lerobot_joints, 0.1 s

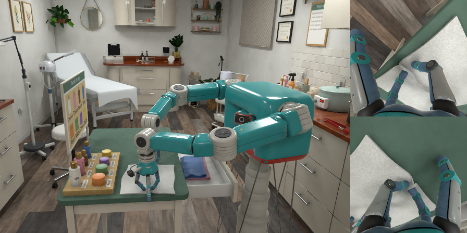R joints 90 20 -89 58 98 -75 -118, 547 -49 832, 0 1 -100, -99 13 0, 1, tips 0 -7 121, 76 0 121, 0 7 119, -83 0 119. L joints 77 24 -63 49 -103 89 30, 592 156 834, -4 -1 -100, 99 -12 -4, 15, tips 0 17 122, 96 0 108, 0 -12 122, -96 0 109. Torso joints 399. Base. Camera 740 1110 1426, -24 -93 -29, -97 25 2
{"right_j1.pos": 89.8, "right_j2.pos": 19.6, "right_j3.pos": -89.4, "right_j4.pos": 57.8, "right_j5.pos": 97.7, "right_j6.pos": -74.7, "right_j7.pos": -117.9, "right_grip.pos": 0, "right_thumb_x.pos": 0.0, "right_thumb_y.pos": -7.3, "right_thumb_z.pos": 120.6, "right_index_x.pos": 75.5, "right_index_y.pos": 0.0, "right_index_z.pos": 121.4, "right_middle_x.pos": 0.0, "right_middle_y.pos": 6.7, "right_middle_z.pos": 118.5, "right_ring_x.pos": -82.6, "right_ring_y.pos": 0.0, "right_ring_z.pos": 119.1, "left_j1.pos": 76.9, "left_j2.pos": 24.5, "left_j3.pos": -62.5, "left_j4.pos": 48.6, "left_j5.pos": -102.7, "left_j6.pos": 89.2, "left_j7.pos": 29.7, "left_grip.pos": 12, "left_thumb_x.pos": 0.0, "left_thumb_y.pos": 16.5, "left_thumb_z.pos": 122.0, "left_index_x.pos": 95.7, "left_index_y.pos": 0.0, "left_index_z.pos": 108.4, "left_middle_x.pos": 0.0, "left_middle_y.pos": -11.7, "left_middle_z.pos": 122.0, "left_ring_x.pos": -95.7, "left_ring_y.pos": 0.0, "left_ring_z.pos": 108.9, "t1.pos": 399.3, "forward.pos": 0.0, "left.pos": 0.0, "turn_left.pos": 0.0}

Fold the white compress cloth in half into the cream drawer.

{"right_j1.pos": 89.5, "right_j2.pos": 19.2, "right_j3.pos": -89.4, "right_j4.pos": 57.1, "right_j5.pos": 97.8, "right_j6.pos": -74.6, "right_j7.pos": -118.3, "right_grip.pos": 0, "right_thumb_x.pos": 0.0, "right_thumb_y.pos": 11.0, "right_thumb_z.pos": 107.4, "right_index_x.pos": 75.1, "right_index_y.pos": 0.0, "right_index_z.pos": 121.5, "right_middle_x.pos": 0.0, "right_middle_y.pos": -16.9, "right_middle_z.pos": 101.3, "right_ring_x.pos": -84.1, "right_ring_y.pos": 0.0, "right_ring_z.pos": 118.3, "left_j1.pos": 76.8, "left_j2.pos": 24.0, "left_j3.pos": -62.7, "left_j4.pos": 47.7, "left_j5.pos": -102.8, "left_j6.pos": 89.0, "left_j7.pos": 29.2, "left_grip.pos": 0, "left_thumb_x.pos": 0.0, "left_thumb_y.pos": -5.5, "left_thumb_z.pos": 108.0, "left_index_x.pos": 90.7, "left_index_y.pos": 0.0, "left_index_z.pos": 112.4, "left_middle_x.pos": 0.0, "left_middle_y.pos": 18.3, "left_middle_z.pos": 98.0, "left_ring_x.pos": -90.8, "left_ring_y.pos": 0.0, "left_ring_z.pos": 112.7, "t1.pos": 399.0, "forward.pos": 0.0, "left.pos": 0.0, "turn_left.pos": 0.0}
